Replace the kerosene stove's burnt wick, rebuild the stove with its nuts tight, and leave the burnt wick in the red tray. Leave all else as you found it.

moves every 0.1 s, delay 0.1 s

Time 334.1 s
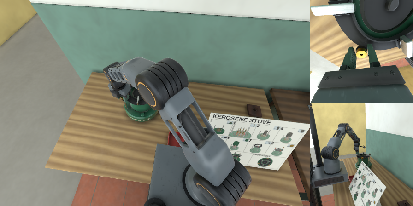C559 R454660356500600500594500465032e501566303 E509558

R500500500499442500500
R500500500500442501500
R500500500500442501500
R500500500500442500500
R500500500500442500500
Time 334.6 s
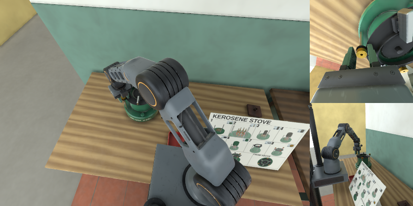C559 R454660356499600500573500568032e501565303 E509558

R500500500499442500500
R500499500499442500500
R500500500500441500500
R500500500500442500500
R501500500500442500500
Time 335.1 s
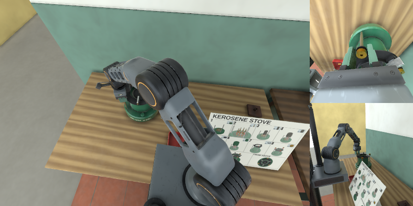C559 R454660356500600500471500596032e501566303 E509558

R501500500500442500500
R500500500500442500500
R500500500499441500500
R500500500499443500500
R500500500500450501500
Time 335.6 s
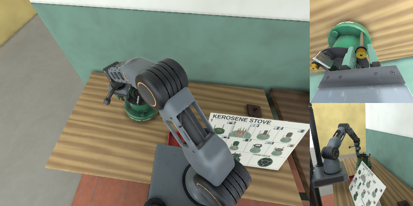C559 R454660356500600500401500516032e501566303 E509558

R500500500500459501468
R500499500500477500500
R500500500500493500500
R500500500500499500500
hold
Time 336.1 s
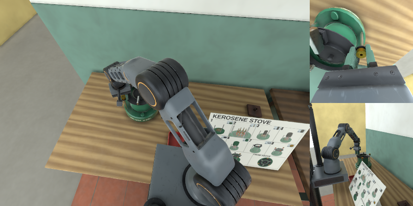C559 R454660356500600500405500468024e501565303 E509558

hold
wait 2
R500500499500517500500
R500500499500535500500
R500500499500547500500
R500500499500554500500
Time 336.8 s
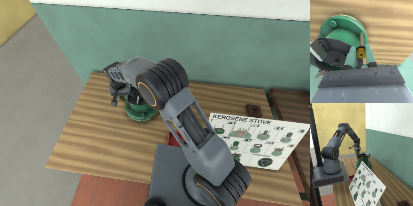C559 R454660356500600500400500502023e501565303 E509558

R500500499500557500500
R500500499500558500500
R500500499500559499500
R500500499500559499500
R500500499500558499500
